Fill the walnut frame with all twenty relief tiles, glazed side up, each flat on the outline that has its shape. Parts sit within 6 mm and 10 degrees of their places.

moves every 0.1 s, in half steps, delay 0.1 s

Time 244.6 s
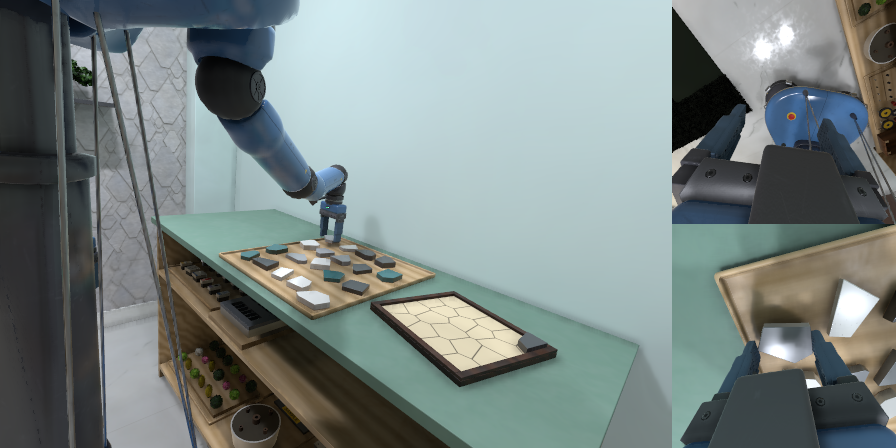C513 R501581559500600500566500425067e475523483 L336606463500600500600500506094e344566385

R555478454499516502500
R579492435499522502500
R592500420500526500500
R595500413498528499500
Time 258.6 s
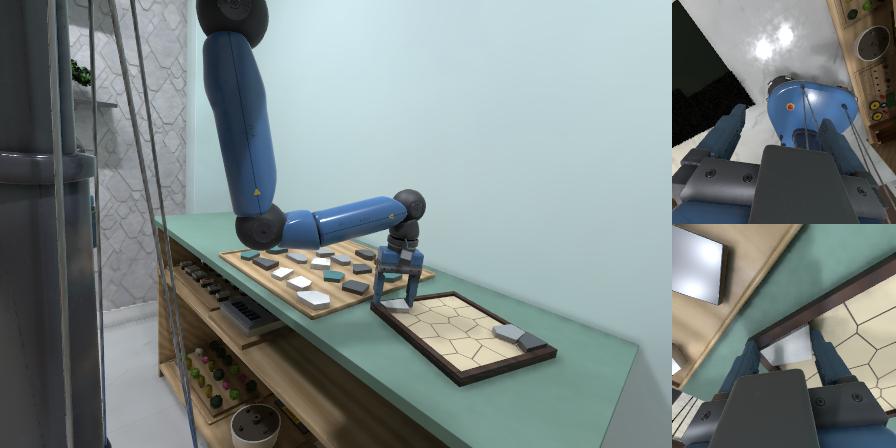C513 R540584439500600500600500510067e465539414 L336578463500600500600500506094e344539385

hold
R500490500
R499480502501502498500
R490474505500510500500
R475474510500522500507
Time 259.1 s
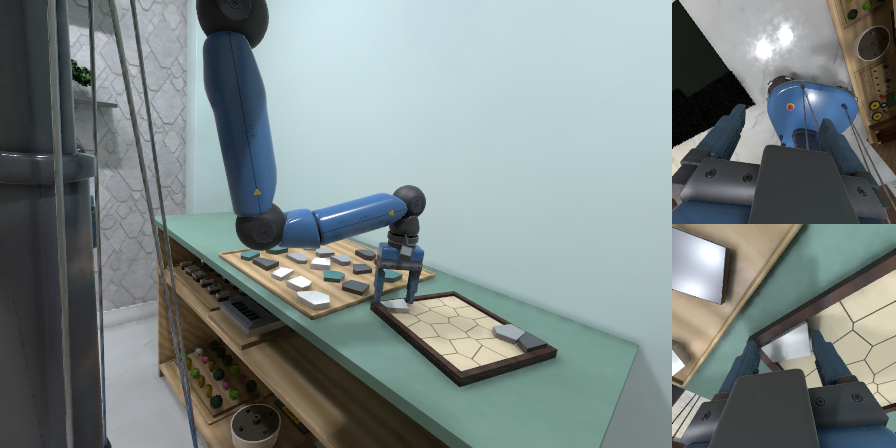C513 R540581439500600500600500508067e465539414 L336578463500600500600500506094e344539385

R453484524500546500500
R431496533500566500500
R421500538500576500500
R416500540500582500500
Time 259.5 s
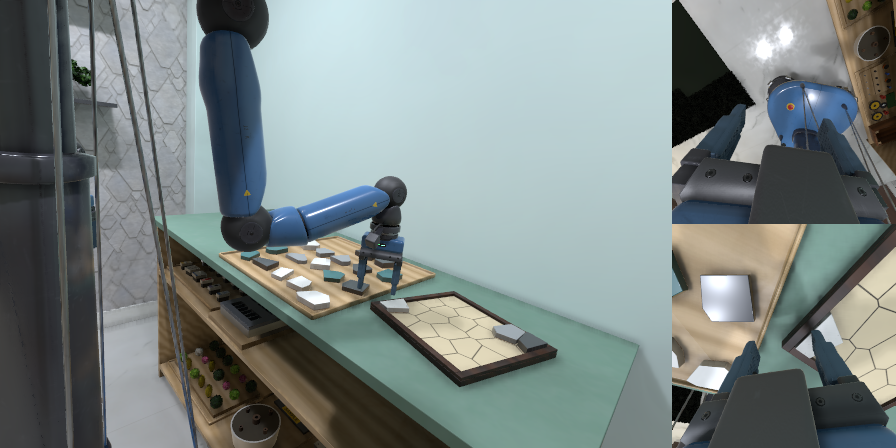C513 R528579445501600500595499469074e459540413 L336578463500600500600500506094e344539385

R413500541500584500500
R413500541502586501500
R415500542502586501500
R415500542501584503500
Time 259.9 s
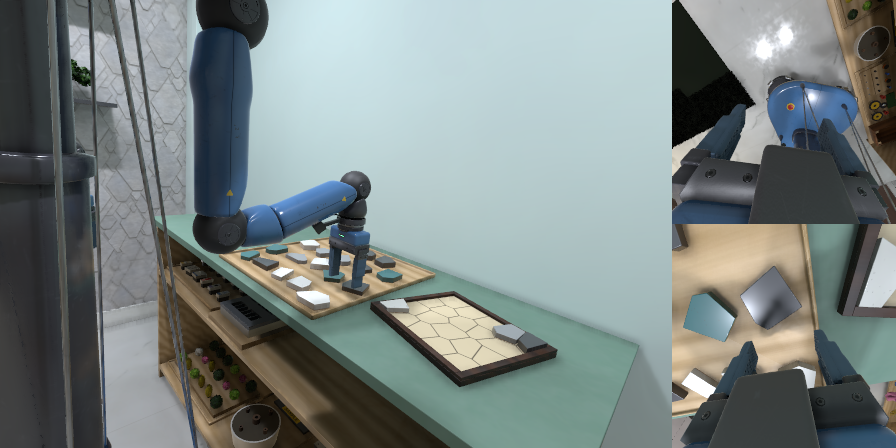C513 R509579454501600500558499418074e448540408 L336578463500600500600500506094e344539385

R415500542501584503500
R418500541502582501500
R418500541502580501500
R419500541502580501500
